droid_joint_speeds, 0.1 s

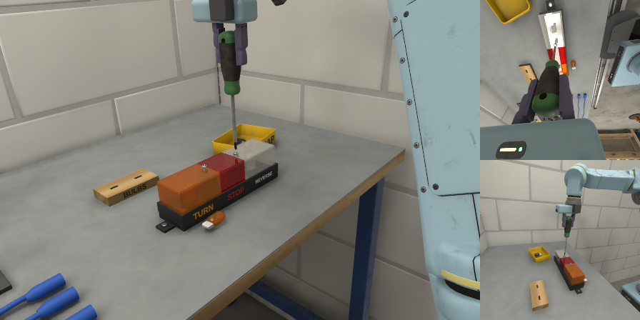R joints 47 25 33 71 -47 106 -143, 523 -231 244, 1 -2 -100, -100 -7 -1, 31. Torso joints 343. Camera 87 220 352, 64 -65 -42, -73 -69 -5

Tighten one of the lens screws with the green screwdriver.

[0.04, 0.01, 0.05, -0.01, -0.02, 0.00, -0.42, 0.70, 0.000]
